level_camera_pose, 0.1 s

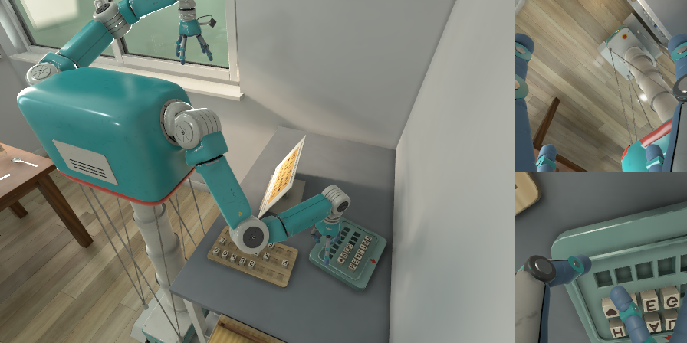R 235 815 573, -1 100 -1, 99 0 -12, 27, tips 0 -20 123, 96 0 109, 0 20 123, -94 0 111. L -246 325 1072, 0 100 0, 92 0 -39, 126, tips 0 73 123, 73 0 123, 0 -73 123, -73 0 123. Base. Camera 894, 0 65 76, 100 0 0
R559704393499600499599500488027t500500500i500500500m500500500r500500500 L439581518500600500592500461126t500500500i500500500m500500500r500500500 B500500500

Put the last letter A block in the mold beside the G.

R548704393499600499600501504027r497500497
